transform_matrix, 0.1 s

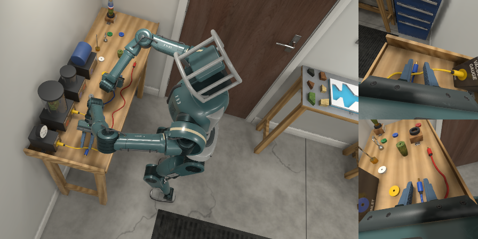R 476 -211 902, -1 -79 -62, -100 2 0, 28. L 484 251 922, -3 80 -61, 100 4 0, 27. Base. Camera 161 788 2318, -5 -51 -86, -96 -21 18
right matrix: -0.011 -1.000 -0.013 0.476 -0.616 0.017 -0.788 -0.211 0.788 -0.001 -0.616 0.902; gripper: 0.028
left matrix: -0.029 0.999 -0.032 0.484 0.604 0.043 0.796 0.251 0.796 0.004 -0.605 0.922; gripper: 0.027
base: 0.000 0.000 0.000

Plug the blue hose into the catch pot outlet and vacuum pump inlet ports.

right matrix: -0.009 -1.000 -0.013 0.477 -0.617 0.016 -0.787 -0.213 0.787 0.001 -0.617 0.881
left matrix: 0.007 1.000 -0.004 0.483 0.607 -0.001 0.795 0.269 0.795 -0.008 -0.607 0.902; gripper: 0.024
